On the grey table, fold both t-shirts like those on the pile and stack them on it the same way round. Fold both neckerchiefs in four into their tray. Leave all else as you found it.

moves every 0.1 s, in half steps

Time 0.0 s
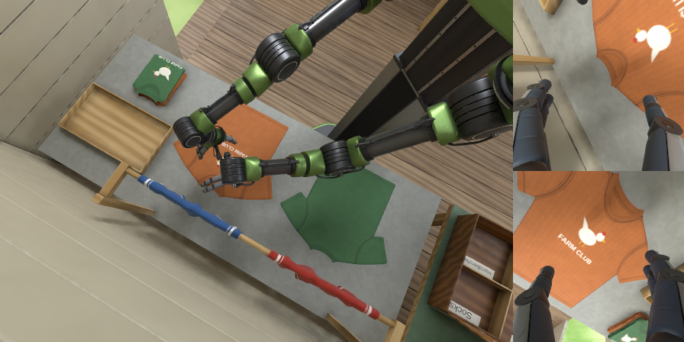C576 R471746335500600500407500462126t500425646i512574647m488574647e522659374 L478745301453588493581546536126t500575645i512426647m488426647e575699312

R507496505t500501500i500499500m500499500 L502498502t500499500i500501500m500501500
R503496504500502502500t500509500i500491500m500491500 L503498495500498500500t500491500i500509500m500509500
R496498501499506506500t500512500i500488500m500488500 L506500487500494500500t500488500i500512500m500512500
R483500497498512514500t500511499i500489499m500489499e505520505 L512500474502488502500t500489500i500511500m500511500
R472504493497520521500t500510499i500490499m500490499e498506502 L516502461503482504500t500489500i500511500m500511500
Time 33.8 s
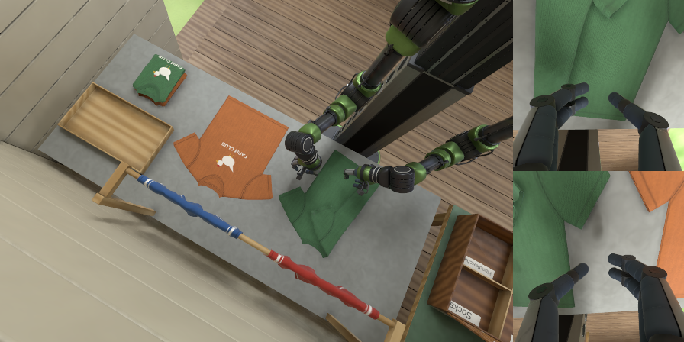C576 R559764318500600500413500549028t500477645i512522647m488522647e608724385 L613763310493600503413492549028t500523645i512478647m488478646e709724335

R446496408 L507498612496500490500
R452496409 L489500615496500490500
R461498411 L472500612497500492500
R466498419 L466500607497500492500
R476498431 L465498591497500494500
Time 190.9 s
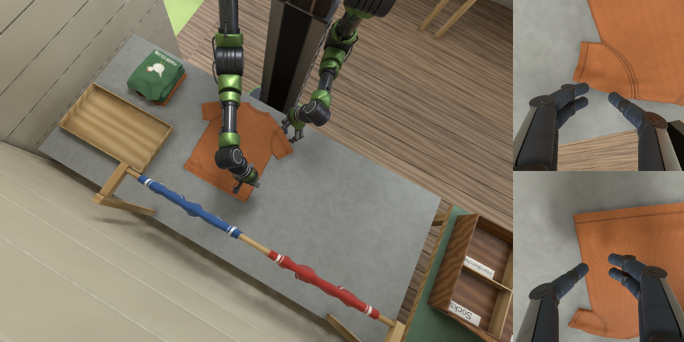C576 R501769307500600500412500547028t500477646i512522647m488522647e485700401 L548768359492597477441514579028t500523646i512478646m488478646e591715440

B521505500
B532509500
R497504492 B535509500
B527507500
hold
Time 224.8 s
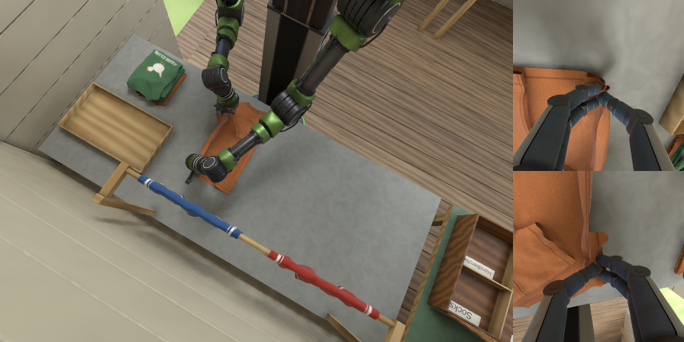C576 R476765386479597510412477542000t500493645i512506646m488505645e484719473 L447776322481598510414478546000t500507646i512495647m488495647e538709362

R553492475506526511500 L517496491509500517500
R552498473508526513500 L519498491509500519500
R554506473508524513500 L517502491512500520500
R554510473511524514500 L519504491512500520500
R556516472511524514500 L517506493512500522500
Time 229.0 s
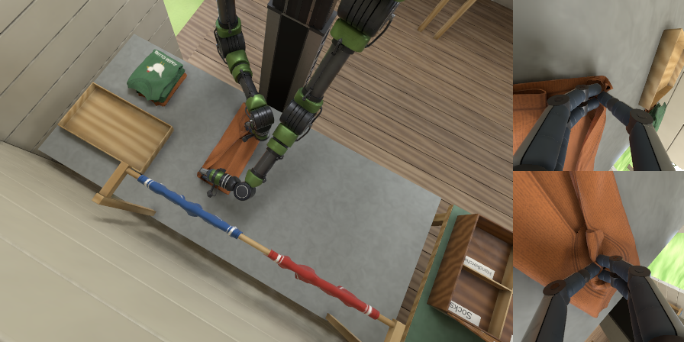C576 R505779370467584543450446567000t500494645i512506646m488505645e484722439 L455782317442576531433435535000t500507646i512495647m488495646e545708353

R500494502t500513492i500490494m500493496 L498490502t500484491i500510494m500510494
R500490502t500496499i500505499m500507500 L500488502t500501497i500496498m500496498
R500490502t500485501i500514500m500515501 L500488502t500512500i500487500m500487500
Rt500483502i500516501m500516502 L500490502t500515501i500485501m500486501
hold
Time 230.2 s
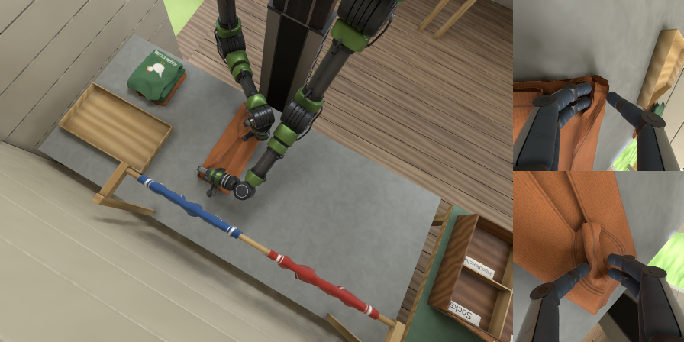C576 R505777370467584543450446567026t500478646i512521647m488521646e484722438 L455780317442576530433435535022t500520646i512481646m488481646e546709355

R497498505491498493500 L500498502497500492500
R495498507486496488500 L500498502494502487500
R493498509481496485500 L500498502491502483500i500498501
R493500509477494482500 L498496502488502480500
R494500511474494478500 L499498504486500476500
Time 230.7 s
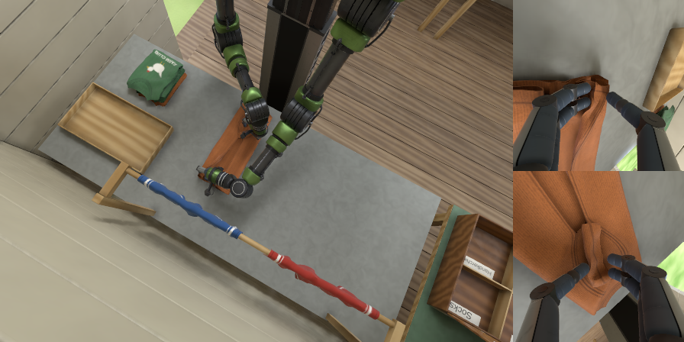C576 R504778371474590533444457571026t500478646i512521647m488521646e481722445 L455780317450582527428443539022t500520646i512480647m488481646e546710356

R495500509472494476500 L498498502483500472500
R495498509472494476500 L501498504483500470500
R497500509472494478500 L498498502482500469500
R499500508474492480500 L498498502482500469500i500501500
R499502506476492480500 L498498502482500467500
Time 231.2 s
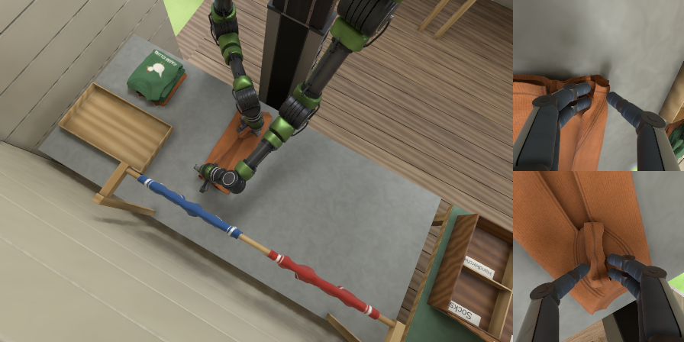C576 R504778372487598515436480574026t500478646i512521647m488521646e477722458 L455780317468593518418463544022t500520646i512480647m488481646e545711360

R501502506476492480500 L498498502480500467500
R499504504476492480500 L498498500480500467500
R503504504478492479500 L502500500480500467500
R510502496481494483500 L508498497482500467500
R522502484484494487500 L517498493482500467500
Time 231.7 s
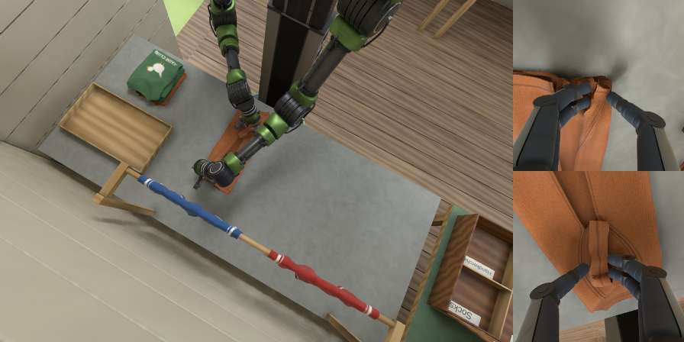C576 R505779372499600501431499572026t500478646i512521647m488521646e476720468 L456780316489599506413488547022t500520646i512481647m488481646e541710361

R534500474488494488500 L524498488482500469500
R543502466488494490500 L530498483483500470500
R547500464492494491500 L531498482485500474500
R549500463495494495500 L531496482488500478500
R549498463498494498500 L532496484491500481500
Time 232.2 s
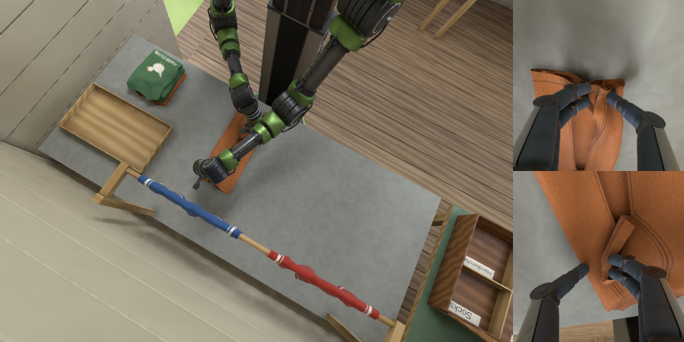C576 R513779365505600495428507569026t500478646i512521647m488521646e476721464 L462780313507600496412508547022t500520646i512481647m488481646e539709362

R545498466 L532494484491500485500
R540496471500496500500 L532492484494500489500
R530494477500496502500 L534490484
R523488482502494502500 L532484484500500502500
R518482487503496504500 L531478482503500508500
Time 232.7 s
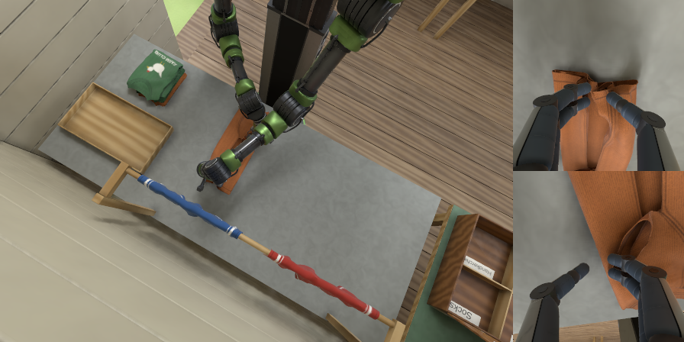C576 R519778360504600496426506567026t500478646i512521647m488521646e477722457 L468779310512599493413514547022t500520646i512481647m488481646e540710362

R514472487505496503500 L531470482506500513500
R511466492505496505500 L531462482509500515500
R509460492505496505500 L530458485509500515500
R505460495 L528456485508500513500
R504464497503498504500 L523462490506500511500
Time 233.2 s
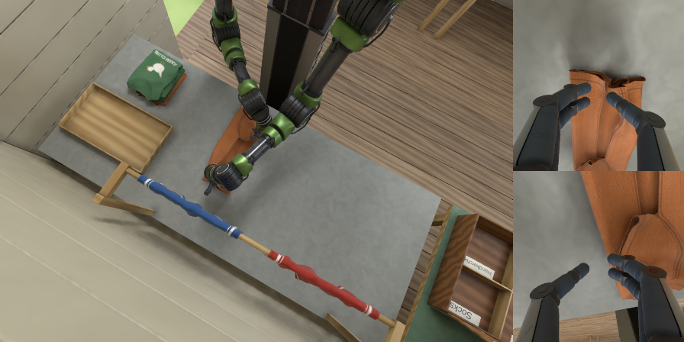C576 R521771358501600499424502565026t500478646i512521647m488521646e479722452 L473772306503600498412504547022t500520646i512481647m488481646e546712362

R502470500503498504500 L517468493506500509500
R502480500 L511478496
hold
R500494502
hold
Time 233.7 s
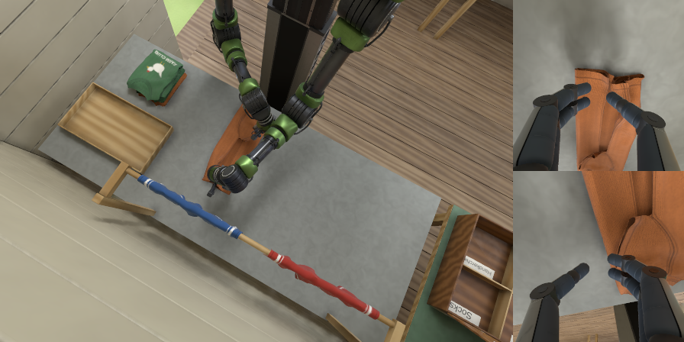C576 R521768358500600500424500565026t500478646i512521647m488521646e479722450 L475768305500600500412500548022t500520646i512481647m488481646e548713362

hold
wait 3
R483496505500498498500t500509500i500492500m500492500 L504498501500500502500t500495500i500506500m500505500
R461492509497496496500t500503499i500498499m500498499 L508496499503500506500
R427486514497494494500t500511496i500492497m500492497 L514494498504500510500t500495500i500506500m500505500
R401482517495492495500t500505500i500495500m500496500 L518494497506500511500t500495500i500505500m500505500
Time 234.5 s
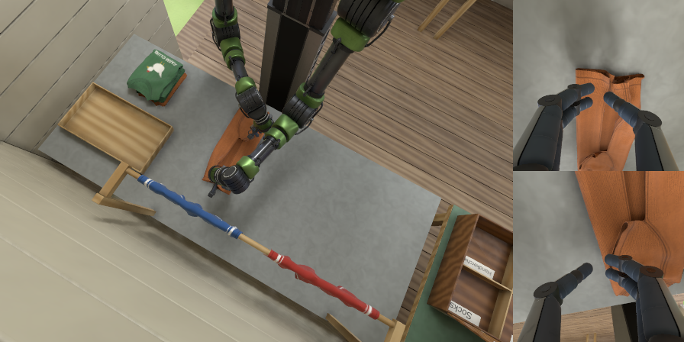C576 R516767358502600499423502563015t500484644i512516645m488516645e479722453 L475768305498600501412497548013t500515646i512486647m488485647e549713362

R379482515495490493500t500502501i500498501m500498501 L522494496507500515500t500497499i500503499m500502499
R368482508494488491500t500501502i500499502m500499502 L522494496509500517500t500491497i500507497m500506498
R368484498494488491500i500497501m500497501 L524494496509500519500t500498499i500503499m500502500
R376484487492488491500t500507497i500494498m500495498 L522496496509500519500t500495498i500505499m500504499
R393488470492488491500t500501500i500497500m500497500 L520498497509498519500t500503501i500497501m500499501
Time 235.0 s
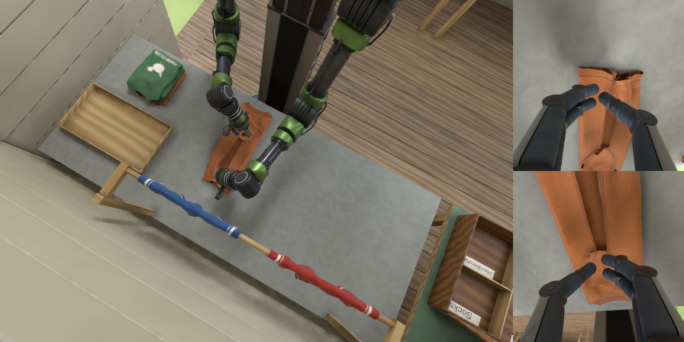C576 R492764359508600496419509558005t500489645i512511647m488512646e481722457 L479767304487599506413485547000t500509644i512493645m488490646e553714362

R409492453492488491500 L518500499511498518500t500503502i500497501
R424498434492490487500 L516500499511500518500
R431500418489490486500 L514502502509500517500
R433506402489492484500t500499500 L513506502509500517500
R433508392487492482500 L511510504509500515500
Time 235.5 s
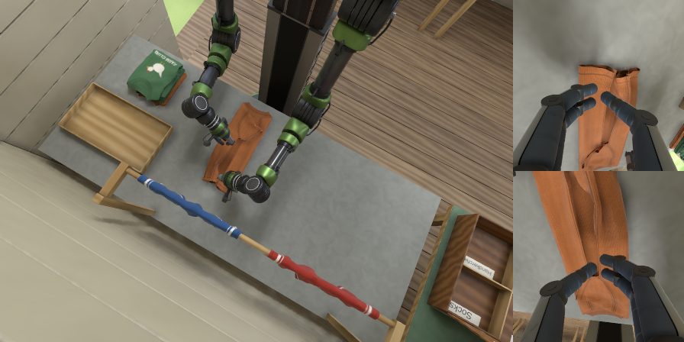C576 R477764346517598491416519551004t500489645i512510647m488510647e478722443 L482767304475596513415472545005t500512646i512490646m488490646e557715362

R431512384487494482500 L511514504509500515500
R433516384486494480500 L511518504507500515500
R439520391487494482500 L509522505507500515500
R449526401487496482500 L507526505506500513500
R467538414489498486500 L505538507
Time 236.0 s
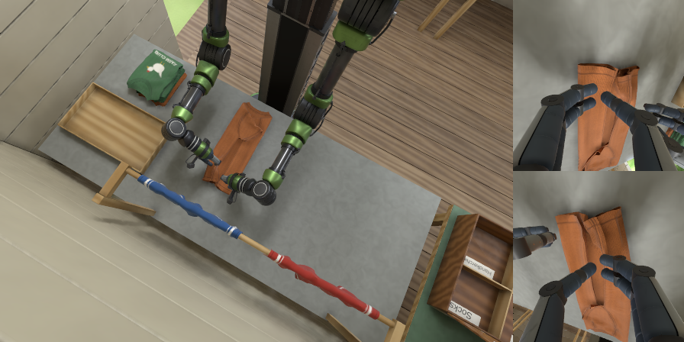C576 R466767326529594485417533545005t500488645i512510647m488510647e468718421 L483771305467593517418463544005t500512646i512490646m488490646e559716362

R487550425492498489500 L503548508
R502554441495500493500 L501550506
R511550456 L501546506
R509534472 L501530504
R508518486498500498500
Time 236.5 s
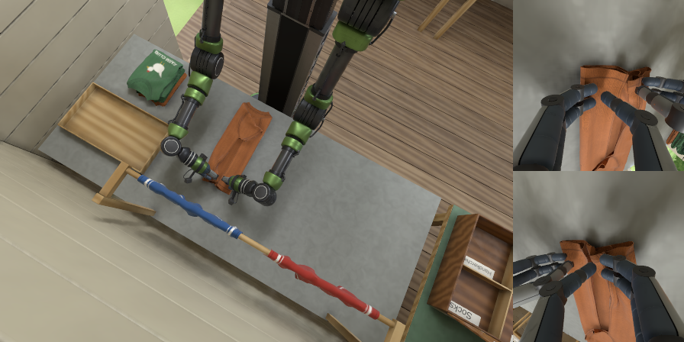C576 R464777313536592481419540543005t500488645i512510647m488510647e463712408 L483780305464592519419460543005t500512646i512490646m488490646e558715361

hold
R502500502
L500500502
hold
hold
hold
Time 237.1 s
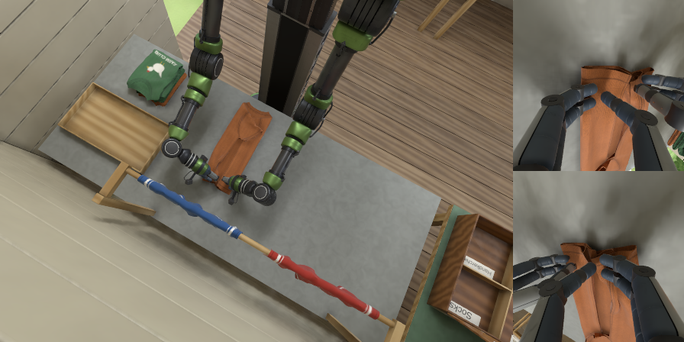C576 R465778312536591481419541543005t500488645i512510647m488510647e463712407 L483781305465592519419460543005t500512646i512490646m488490646e558715361

L500500502
hold
hold
L498500502
L498502502
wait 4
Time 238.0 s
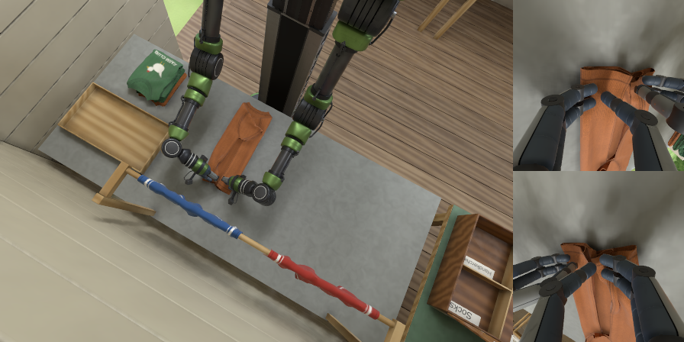C576 R465778312536591481419541543005t500488645i512510647m488510647e463712407 L483781306465592519419460543005t500512646i512490646m488490646e558715361

hold
R502500502
R502502502
hold
R502502502
R502502502
R502504502
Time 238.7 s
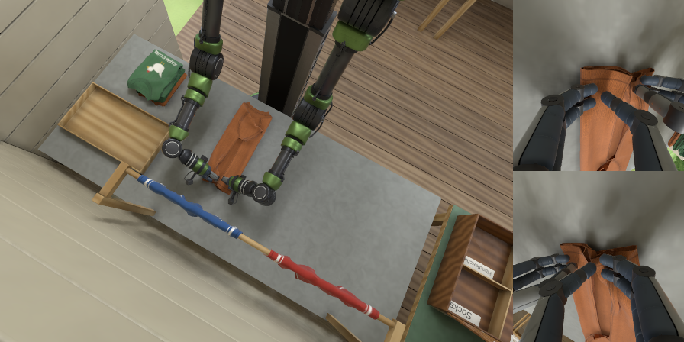C576 R465778312536591481419541543005t500488645i512510647m488510647e463711407 L483781306465592519419460543005t500512646i512490646m488490646e558715361

hold
R502504500
hold
R502502500
hold
R502502502
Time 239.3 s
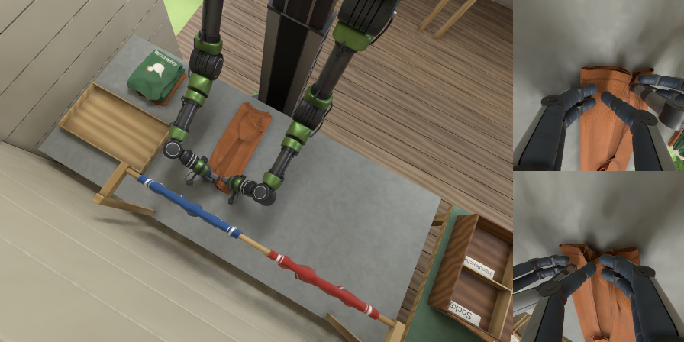C576 R465779311536591481420541543005t500488645i512510647m488510647e463711407 L483781306465592519419460543005t500512646i512490646m488490646e558715361

hold
R502502502
hold
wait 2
R500502502 L500502502
R501506504 L500504502
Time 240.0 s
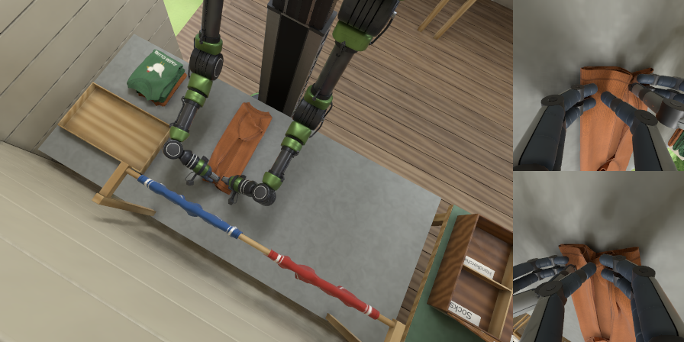C576 R465780311536591481419541543005t500488645i512510647m488510647e463711406 L483781306465592519419460543005t500512646i512490646m488490646e558715361

hold
L502504502
L502502502
R500500502
Li500499501m500499501
L500500502
Ri500501500 Li500498501m500498501
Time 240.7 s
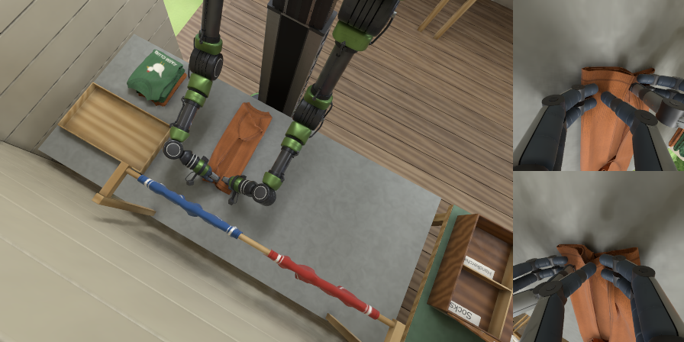C576 R465781312536591481419541543005t500488645i512510646m488510647e463711406 L483782306465592519419460543005t500512646i512490646m488490646e558715361

Lm500498501
Rm500501500
Ri500501500 Li500497501m500497501
hold
R498500502
R495500505 Li500497501
R489502508 Lm500497501
R486502511 Li500497501
R484502511
R480504514
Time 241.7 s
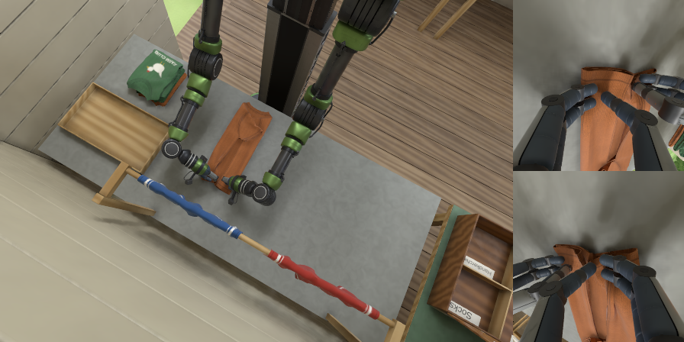C576 R463781313536591481420541543005t500488645i512510646m488510646e462711407 L483782306464592519419460543005t500512646i512490646m488490646e558715361

R478504514
R478504514 Li500496502m500497502
R478504514
R480506514i500502501m500502501
R480508514i500503501 Lm500496501
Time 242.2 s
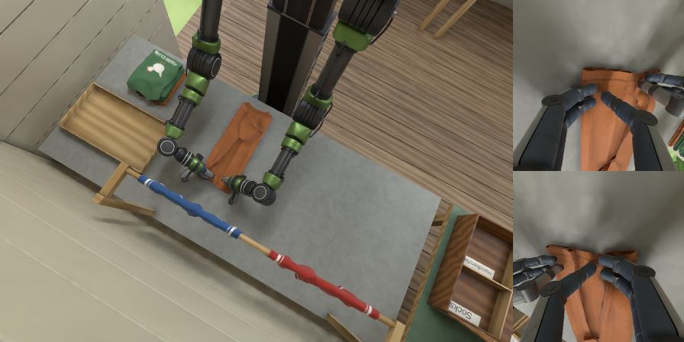C576 R459782315536591481420541543003t500488645i512509646m488509646e461711407 L483782306464592519419460543005t500512646i512490647m488490647e558715361

R480508514m500504501 Li500497501
R478508514i500505502m500505502
R478510514
R478510514i500507503m500506502 Li500496501
R480510516i500508503m500507503
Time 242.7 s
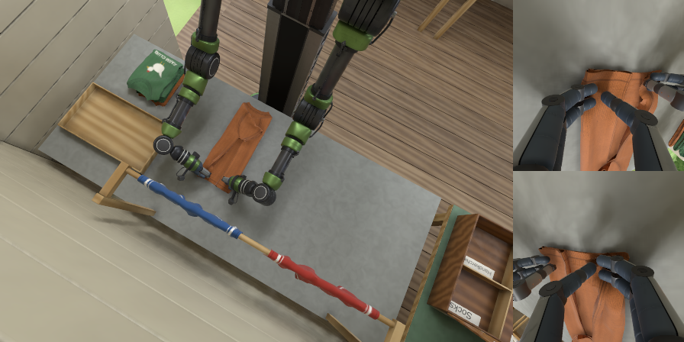C576 R455783317536591480420541543001t500488645i512506644m488506645e459711408 L483782306464592519419460543005t500512646i512490647m488490647e558715361

R484510513i500510504m500509503 Lm500496501
R488510512i500512505m500510504 Li500496501
Ri500513505m500512504
R495508507i500514505m500513505
Ri500515506m500514505
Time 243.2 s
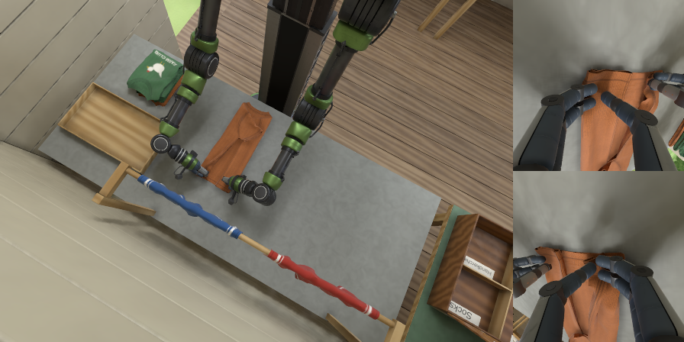C576 R453783318536591480420541543000t500488645i512505644m488506644e458711408 L483782306464592519419460543005t500512646i512490646m488490647e558715361

Ri500517506m500515505
Ri500518506m500516505
Ri500518506m500516506
R500500502500500500500i500519506m500517506
R499498504i500520506m500517506
R497496507502500502500i500520506m500517505
R495488509i500518505
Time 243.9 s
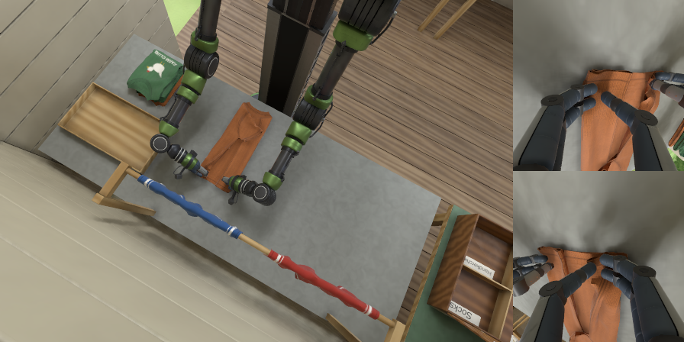C576 R453782318536591480420542542006t500488645i512512647m488511647e458711408 L483782306464592519419460543005t500512646i512490646m488490647e558715360

R495478509503500504500m500514504
R491468510508500513500m500511503
R490460510515500526500i500508502m500506502
R484458511518502533500i500499500m500496499
R482460513518502535500i500488497m500489497
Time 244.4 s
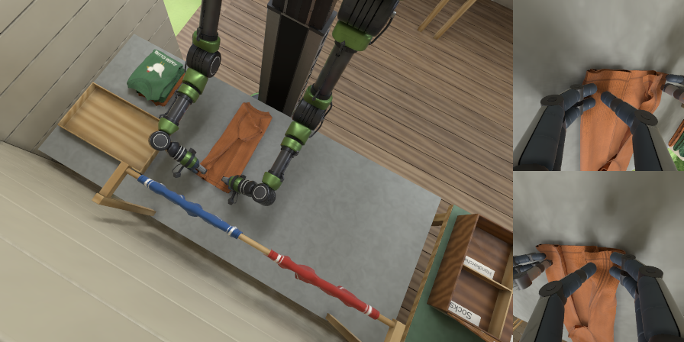C576 R451776320527595486416530545018t500488645i512525651m488523651e461713411 L483782306465592519419460543006t500512646i512489646m488489647e558715361

R480468514517502530500i500486496m500488496
R484476513514500524500
R489486508i500494498
hold
Lm500497501
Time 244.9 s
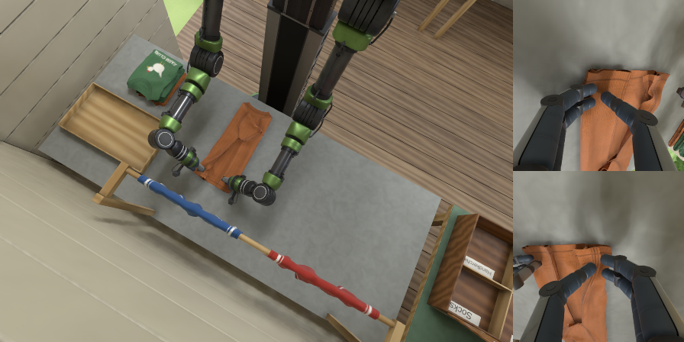C576 R447772322512599494413514547006t500488645i512511647m488511647e463713411 L483782306465592519419460543006t500512646i512489646m488489647e558715361

hold
R500498502
Li500497502
Rt500496500i500504500m500504500
R507500505t500487500i500513500m500512500
R514498510t500485500i500515500m500514500
R523498514500500502500m500511500
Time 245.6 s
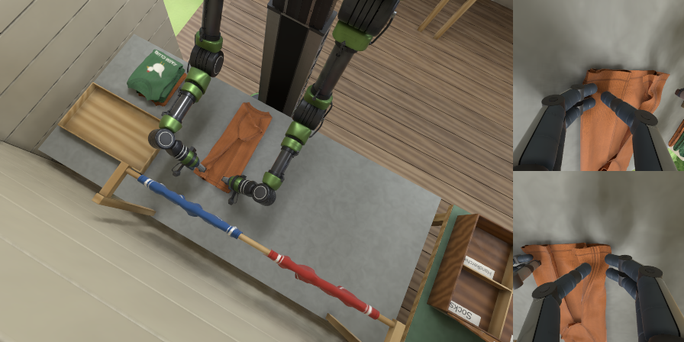C576 R448772322512599494413513547025t500478645i512520647m488520647e463714412 L483782306464592519419460543006t500512646i512489647m488489647e558715361

R531496517
R536496520498500502500 Li500497501m500498501
R541498524498500502500
R537502524
R532508523
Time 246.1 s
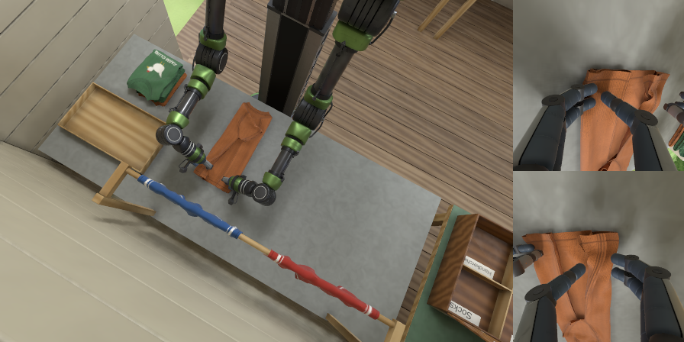C576 R454772326510599494413512547036t500473645i512526647m488526647e467716417 L483782306464592519419460543005t500512646i512490647m488489647e558715361

R525512518
R521514515 Li500496500
R512510508
hold
Li500497501
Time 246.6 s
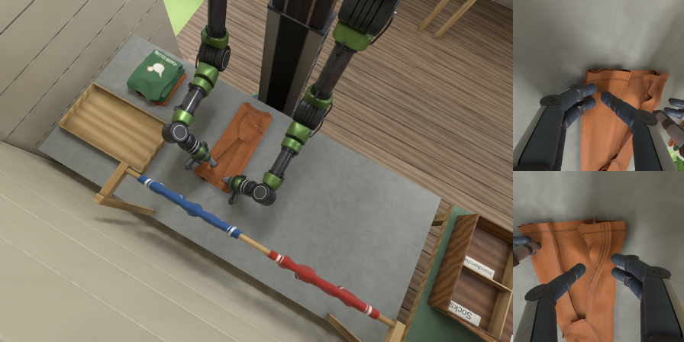C576 R458774328510599493413512547036t500473645i512526647m488526647e469718420 L483782306465592519419460543006t500512646i512489646m488490647e558715361

hold
hold
R502504502
R502510502 Li500498502
R502516502
R502522502
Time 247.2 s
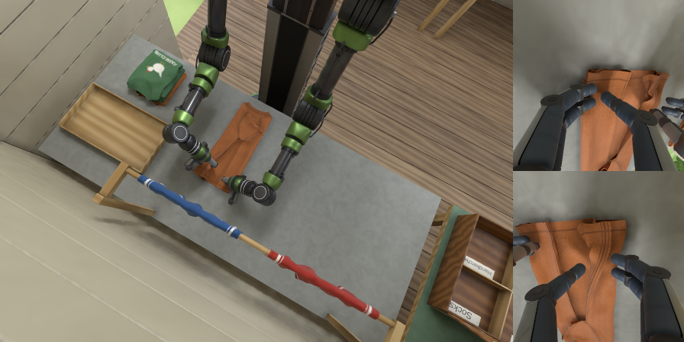C576 R458775328510599494413512547036t500473645i512526647m488526647e469718420 L483782306465592519419460543005t500512646i512489647m488490647e558715361

R502524502
R502526502
R500524502
R500520502
R500512502502500500500
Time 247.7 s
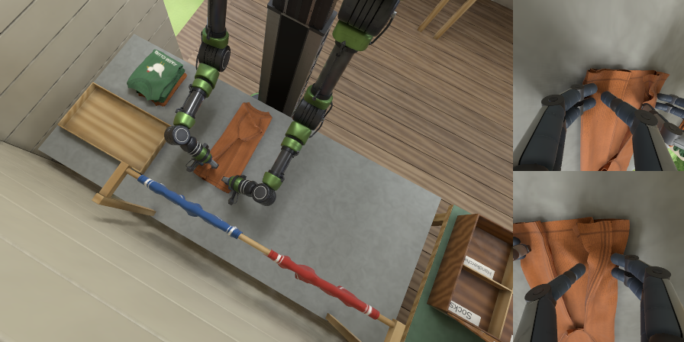C576 R458780328510599494413512547036t500473645i512526647m488526647e469717420 L483782306465592519419460543005t500512646i512490647m488490647e558715361

hold
hold
hold
hold
R500500502t500505500i500495500m500494500 Li500497501
R500502502
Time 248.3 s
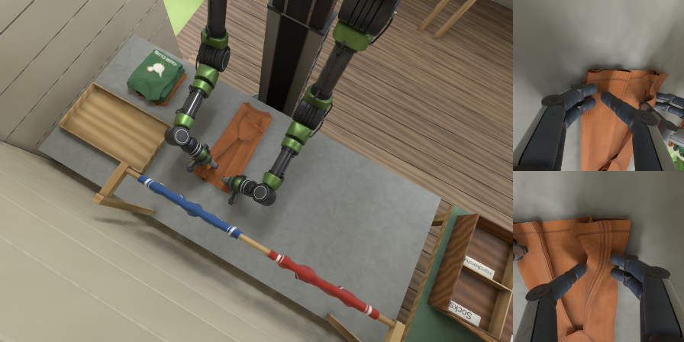C576 R458781328511599495413512547032t500475645i512524647m488523647e469717419 L483782306465592519419460543005t500512646i512490647m488490647e558715361

Ri500495500
R500502502t500504500i500494500m500494500
R500502502t500504500i500495500m500494500
Rt500504500i500494500m500494500
Rt500504500i500494500m500494500
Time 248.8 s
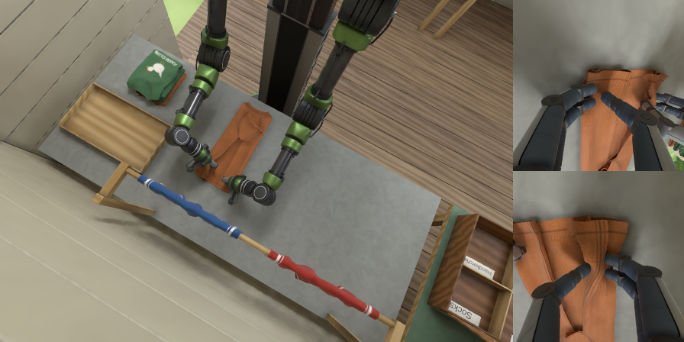C576 R458782328511599495413512547017t500481645i512516647m488515647e469717419 L483782306465592519419460543005t500512646i512489647m488490647e558715361

R500500502t500504500i500494500m500494500
Rt500504500i500494499m500494499
Rt500505500i500494499m500494499
Rt500505500i500494500m500494500
Rt500505500m500495500
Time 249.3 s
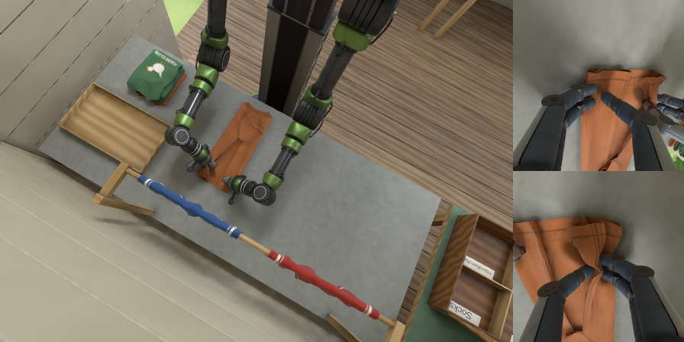C576 R458782328511599495413512547004t500487646i512508647m488508647e469717419 L483782306465592519419460543005t500512646i512489647m488490647e558715361

Rt500505500i500495500m500494500 Li500497501
Rt500505500i500494499m500493499 Li500497500
Rt500506499i500493499
Rt500506498i500495498m500494498 Lm500497502
Rt500516492i500487494m500487493
Rt500525486i500480489m500480489
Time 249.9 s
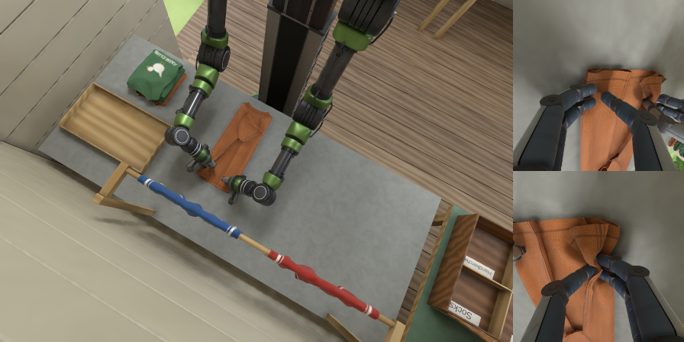C576 R458782328511599494413512547000t500489646i512506647m488504648e469717420 L483782306465592519419460543005t500512646i512489646m488490647e558715361

Rt500527484i500478488m500478488 Li500498501m500497501
Rt500526485
hold
Ri500479489 Li500498502
hold
R498496502
R496492503
R494482503
R492474503498500500500
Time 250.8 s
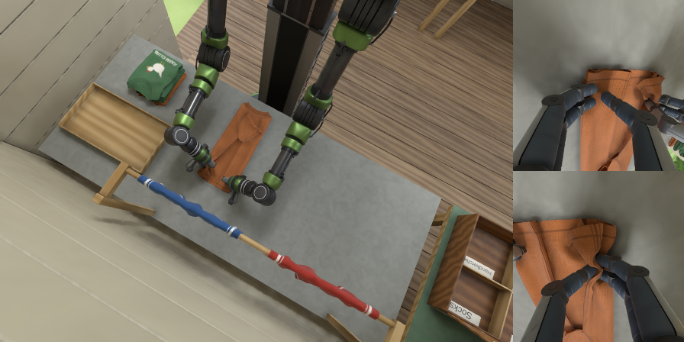C576 R458781329511599494413512547000t500491645i512505647m488503647e469717420 L483782306465592519419460543005t500512646i512490647m488490647e558715361

R490466504
R489462504
R486460502 Lm500496501
R486460502 Li500498500m500496500
R488464502
